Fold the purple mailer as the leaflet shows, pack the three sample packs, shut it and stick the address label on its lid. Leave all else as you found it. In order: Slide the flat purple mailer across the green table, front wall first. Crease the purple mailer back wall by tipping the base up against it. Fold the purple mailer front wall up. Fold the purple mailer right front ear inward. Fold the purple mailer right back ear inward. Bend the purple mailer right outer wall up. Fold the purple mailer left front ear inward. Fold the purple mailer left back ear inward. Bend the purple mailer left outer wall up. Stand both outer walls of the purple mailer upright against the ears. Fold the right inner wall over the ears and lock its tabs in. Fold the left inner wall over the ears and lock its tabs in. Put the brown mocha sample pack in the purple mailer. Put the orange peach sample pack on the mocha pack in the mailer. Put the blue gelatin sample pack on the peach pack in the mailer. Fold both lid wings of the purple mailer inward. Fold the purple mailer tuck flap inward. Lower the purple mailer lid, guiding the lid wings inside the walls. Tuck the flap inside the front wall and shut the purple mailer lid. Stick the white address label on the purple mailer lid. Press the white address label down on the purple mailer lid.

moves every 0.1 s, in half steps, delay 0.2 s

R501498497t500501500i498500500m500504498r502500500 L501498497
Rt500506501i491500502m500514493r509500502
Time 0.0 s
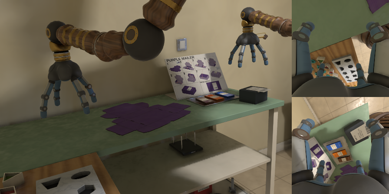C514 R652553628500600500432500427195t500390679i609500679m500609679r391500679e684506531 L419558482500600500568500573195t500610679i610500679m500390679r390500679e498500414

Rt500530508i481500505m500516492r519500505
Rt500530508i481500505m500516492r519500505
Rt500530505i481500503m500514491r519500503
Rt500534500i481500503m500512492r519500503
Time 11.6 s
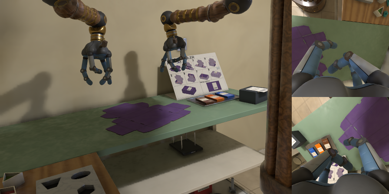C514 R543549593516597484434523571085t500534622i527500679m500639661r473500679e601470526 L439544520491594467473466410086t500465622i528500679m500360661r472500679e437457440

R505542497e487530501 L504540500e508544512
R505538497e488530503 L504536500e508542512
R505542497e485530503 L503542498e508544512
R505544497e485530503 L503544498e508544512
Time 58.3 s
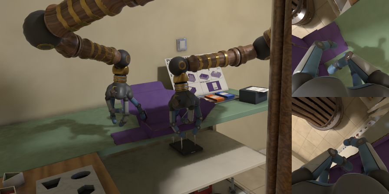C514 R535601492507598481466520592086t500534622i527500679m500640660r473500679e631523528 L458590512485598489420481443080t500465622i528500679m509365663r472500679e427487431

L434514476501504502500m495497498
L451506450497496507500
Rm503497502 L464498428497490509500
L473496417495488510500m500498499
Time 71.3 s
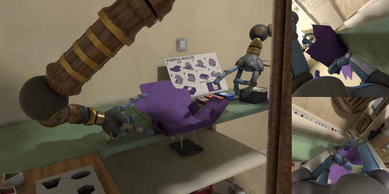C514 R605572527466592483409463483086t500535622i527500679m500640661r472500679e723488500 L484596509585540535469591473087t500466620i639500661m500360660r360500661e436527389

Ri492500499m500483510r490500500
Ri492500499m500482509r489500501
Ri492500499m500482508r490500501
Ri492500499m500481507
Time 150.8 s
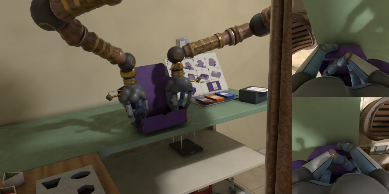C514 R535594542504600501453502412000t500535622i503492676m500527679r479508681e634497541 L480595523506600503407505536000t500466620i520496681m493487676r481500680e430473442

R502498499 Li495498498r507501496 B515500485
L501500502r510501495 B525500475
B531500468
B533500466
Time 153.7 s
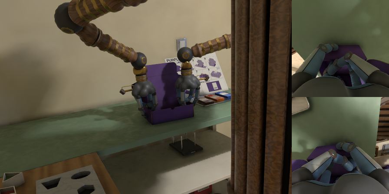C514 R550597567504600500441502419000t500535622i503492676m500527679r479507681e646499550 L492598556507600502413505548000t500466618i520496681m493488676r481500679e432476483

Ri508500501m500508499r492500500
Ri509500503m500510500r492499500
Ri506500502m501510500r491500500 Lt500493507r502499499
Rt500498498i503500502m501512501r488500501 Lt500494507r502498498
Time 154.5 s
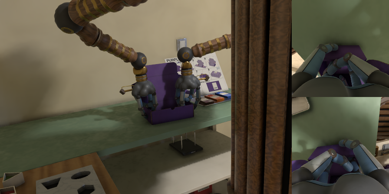C514 R550597567504600500441502419000t500534619i515492679m499542678r462507681e646499550 L492598556507600502413505548000t500464620i520496681m493486677r481499680e432476483

Rt500502495m502491501
Rt500504502m501491500
Rt500503506m501494500
Rt500502506i500502500r499499499
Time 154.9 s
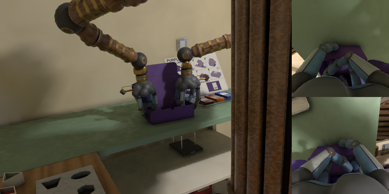C514 R550597567504600500441502419000t500531615i515492680m502544681r459507682e646499550 L493598556507600502413505548000t500467619i520498681m493489676r481500679e432476483

Rt500501505
Ri501502500r499498499
R501498502t500500501i502504499r498496498 Lt500497502r503499500
Rt500500498i502505499r498495498 Lt500497500r504499500
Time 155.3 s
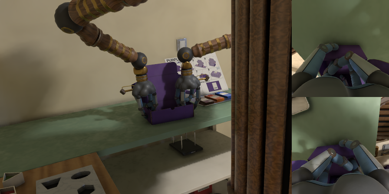C514 R550598567504600500441502419000t500534622i515493680m503538681r459507682e646499550 L493598556506600502413505549000t500468618i520498682m493489676r481501679e432476483

Ri502504500 Lt500498499r505499499
Ri501503500r498498499 Li495498498m501508496r507500498
Lt500501499r508501496
Lt500502499i501500500m500492500r492500500
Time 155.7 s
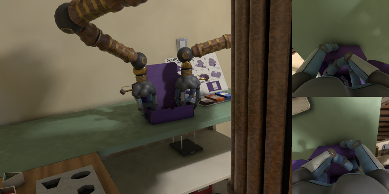C514 R550597567504600500441502419000t500535622i516498679m503538681r457502680e646499550 L492598556507600502413505548000t500465618i520497682m493487676r481499680e432476483

Rr499499500 Lt500501503
Lt500499505i500499500
Lt500499510i500498500m500492500r492500500
Lt500500513i499498500m500492500r491500500
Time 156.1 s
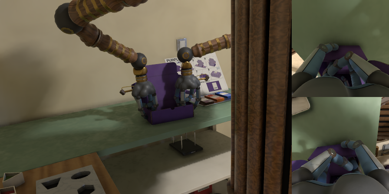C514 R550597567504600500441502419000t500535622i517500679m503538681r456501679e646499551 L492599556507600502413505548000t500467616i520497681m493483676r477499680e432476483

Lt500504510i499500500m500492500r490500501
Lt500507506m500492500r491500502
Lt500509508i498501499m500492499
Lt500509508i497500499m500492499
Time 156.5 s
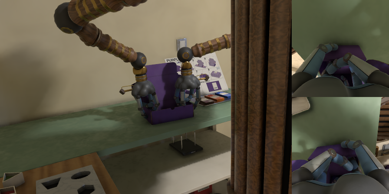C514 R550597567504600500441502419000t500535622i517500679m503538681r455500679e646499551 L492598556507600502412505548000t500463622i521496682m493474676r467499680e432476482

Rm500498499 Lt500509507m500492499
Rm501496499 Lt500507506i497497499m500492499
Rm501495499 Lt500503506i496496498m500491500
Rm501496500
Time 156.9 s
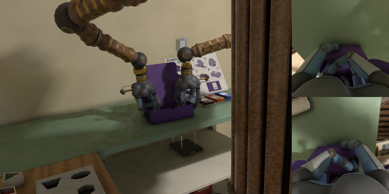C514 R550597567504600500441502419000t500535622i517500679m503537681r455500679e646499550 L493598556506600502413505548000t500470619i520498682m493465675r462499682e432476483

R500494500500498500500t500499500 L502500499498500501500
R499484503501496497500 L502490499499500506500
R497470509503492493500 L503472498496500512500t500493501i501500500
R491456515503486491500 L506450494493498519500t500491497e528456539
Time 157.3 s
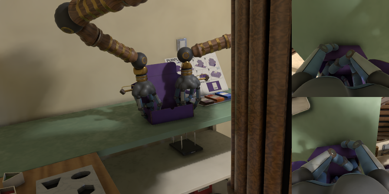C514 R550597567504600500441502419000t500534622i517500679m504533681r455500679e646499551 L492598556506600502413504548000t500471621i519497681m493457675r462499682e432476483

R494446516503484491500t500501500 L503438491494498520500t500495497i504502500m502500501r498500499e527444538
R505442516501486494500 L497436488496500517500t500500499i504503499m505501503r497501498e518450524
R521442510499490506500 L483438485499500503500i505503499m505502503e488462489
R538442507494496520500 L468440480504498483500i503502499m504502503e449474443
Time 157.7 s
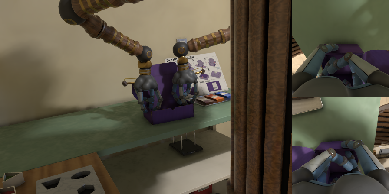C514 R548589571510599503449507414000t500534622i517500679m504532681r455500679e642492553 L492589555494600498412495548000t500464622i520497681m493456675r461499682e436466489

R543454501492500524500 L464452478507500477500i502501499r498500499
R533464500494500520500e576502485 L472464482506500480500m502501501
R519478500496500512500e538500490 L484478489503500486500m501500500
Re511504495
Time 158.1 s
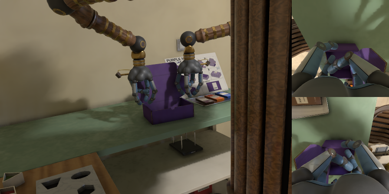C514 R553578573501600501453501412000t500535621i517500679m504532681r455500679e656489553 L487578552498600500412499547000t500465622i524499680m498457678r459500680e427459478

R503500501498500501500
R502500499
hold
hold
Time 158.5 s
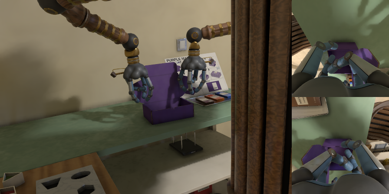C514 R556574573493600498453495412000t500535622i517500679m504532681r455500679e662488551 L484574551506600502412505547000t500465622i524500679m500458679r458500679e424459473

hold
R502498496 L502498496
R502500496 L503498498
R502500496
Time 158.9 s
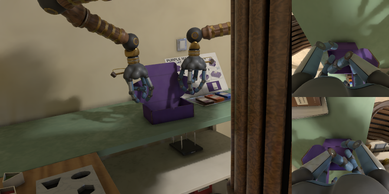C514 R557574572493600498453495412000t500535621i517500679m504532681r455500679e662488551 L484574550506600502412505547000t500465622i524500679m500458679r458500679e424459473

hold
hold
R516494499499500503500t500467542i510500500m496494498r518500500 L493492493501496494500t500531540i505500500m500513500r513500500
R531490499t500440555i515500500m496500498r513500500 L482486487501490490500t500568557i511500500m500507500r507500500
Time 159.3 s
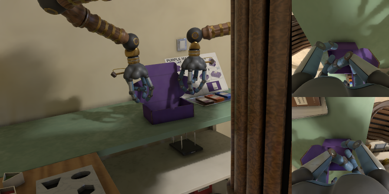C514 R557574572493600498453495412000t500535622i517500679m504532681r455500679e662489551 L485574550506600502412505547000t500465622i524500679m500458679r458500679e424459473

R552484500499500506500t500440543i519500500m497507498r504500499e554496484 L471480481502482484500t500568545i516500500m500499500r499500499
R568480502498502508500t500455517i519500501m499514500r491500499e573492477 L463474476503474479500i514500500m500493500r493500499
R570484505497510507500t500470506i519500501m500517501r484500500 L457470478501470480500t500518503
R562490508498518504500t500477502i519500500m500518500r482500500 L459468484499468484500
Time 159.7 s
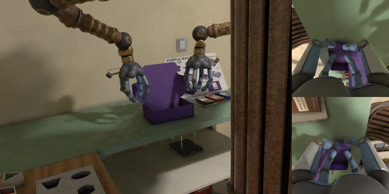C514 R565572573490599498453493412039t500475675i533500678m500534678r465500679e670488549 L480571548515599504408512538049t500531677i536500679m500462679r463500679e420459466

R550498508498526501500t500481501i518500500m500517500r483500500 L460468493495466492500t500502500
R544502510496534498500t500488500m500512500r488500500e515504490 L461470502492464495500t500501501e496484486
R540504510498536497500 L462468508491466497500e498480497
R536502512498536497500e517506489 L464468507492468498500t500501500e499482498
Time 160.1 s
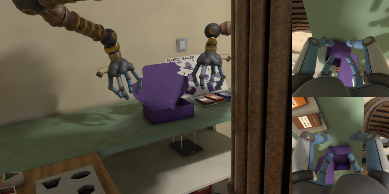C514 R577571574487599498440491421090t500445679i555500679m500555679r445500679e684488543 L471564545523597507403522514063t500541678i542500679m500458679r458500678e413460452

R529502512498538497500t500499500 L473474503494474499500e501488502
R522504512498538497500 L484484501496482500500e501494502
R515498516500536496500 L491488501497492499500e503498508
R514502517500536496500
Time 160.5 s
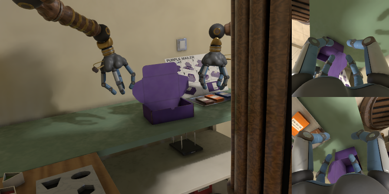C514 R584571577489599499420491441098t500441679i559500679m500559679r441500679e688489540 L464559547523597507403524492064t500542679i542500679m500458679r458500678e413456449

R511502521498538497500 L502498499
R510502520498538497500
R507500522500536496500
R504500521500536496500
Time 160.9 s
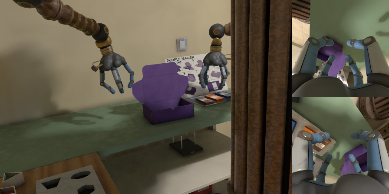C514 R586572582492600500406492467098t500441679i559500679m500559679r441500679e688491540 L463558547523597507404524489065t500542679i542500679m500458679r458500678e413455449

R503502519498536497500
R501502521498536497500e480504510
R498502523500538496500e475502513
R491500527500538496500e469504515
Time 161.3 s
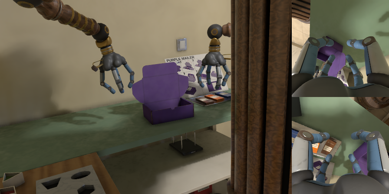C514 R587573587495600501400495494098t500441679i559500679m500559679r441500679e685492541 L463558547523597507403524489065t500542679i542500679m500458679r458500678e413455449

R482500528499536498500e461504518
R475498528501536497500
R474500526500536496500
R476504530498534497500
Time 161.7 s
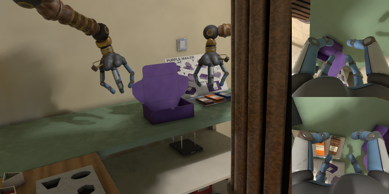C514 R584573593498600500403498522098t500441679i559500679m500559679r441500679e680493543 L463558547523597507403524489065t500542679i542500679m500458679r458500678e413455449

R481512545499526498500
R490522559502514499500
R502534565
R512540566e459504510
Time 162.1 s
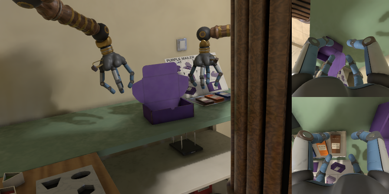C514 R579575602500600499410501544098t500441679i559500679m500559679r441500679e670494547 L463558547523597507403524489065t500542679i542500679m500458679r458500678e413455449

R514534551503500501500
R510520534
R505510516
hold
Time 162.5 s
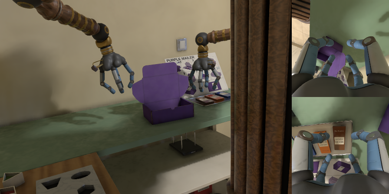C514 R581583615500600499411501545098t500441679i559500679m500559679r441500679e661495549 L463558547523597507403524489065t500542679i542500679m500458679r458500678e413455449

hold
hold
hold
hold
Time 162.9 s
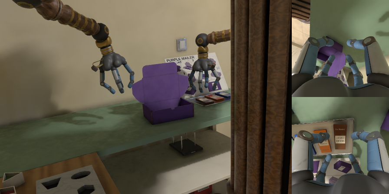C514 R581584616500600500410500545098t500441679i559500679m500559679r441500679e660496549 L463558547523597507403524489065t500542679i542500679m500458679r458500678e412455449

R502498499 L503498501
hold
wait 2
R503508498
R504520495 L502498499
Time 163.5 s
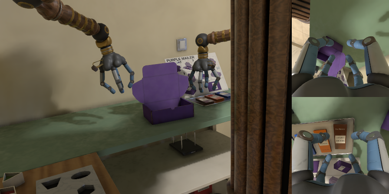C514 R581584616500600500410500544098t500441679i559500679m500559679r441500679e660496549 L463558547523597507403524489065t500542679i542500679m500458679r458500678e413455449

R505534492
R505544492
R503544493
R501534494
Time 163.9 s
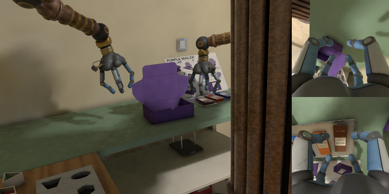C514 R582589615500600500410500544098t500441679i559500679m500559679r441500679e660498548 L463558547523597507403524489065t500542679i542500679m500458679r458500678e413455449

R502526496e484508501
R502526496
R502524499
R501522497
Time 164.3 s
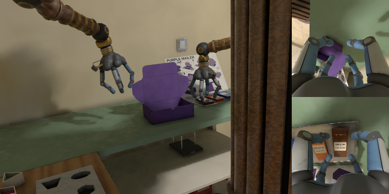C514 R582597615500600500410500545098t500441679i559500679m500559679r441500679e659502547 L463558547523597507403524489065t500542679i542500679m500458679r458500678e413455450

R502516499
R502510499
R502504499
hold
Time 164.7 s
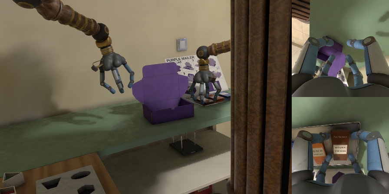C514 R582602615500600500410500544098t500441679i559500679m500559679r441500679e657504547 L463558547523597507403524489065t500542679i542500679m500458679r458500678e413455450

hold
Rt500506500i494500500m500494500r506500500
Rt500511500i489500500m500488500r511500500
Rt500512500i488500500m500488500r512500500
Rt500512500i488500500m500487500r512500500
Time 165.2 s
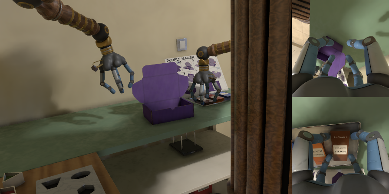C514 R582602615500600500410500544096t500442679i558500679m500558679r442500679e657505546 L463558547523597507403524489065t500542679i542500679m500458679r458500678e413455450

Rt500502499i497500499m500496499r503500499
Rt500504498i492499497m499491497r507501497
Rt500507496i486498494m499486494r512502495
Rt500509497m499487495
